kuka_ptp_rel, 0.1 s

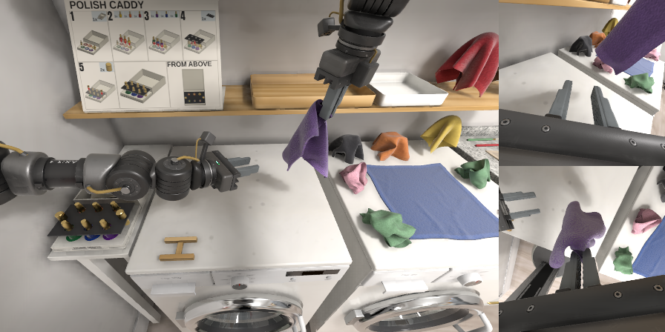R joints 141 22 -119 94 -73 41 -55, 532 -191 353, 12 8 -99, 57 -82 0, 5. L joints 89 32 -105 117 -1 -27 -91, 565 -28 182, 50 -81 -29, -85 -53 0, 30. Torso joints 704. Base. Head -3 41. Camera 134 -4 557, 75 -4 -66, -5 -100 0

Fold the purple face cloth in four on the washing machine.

R: GRIP(0.0)
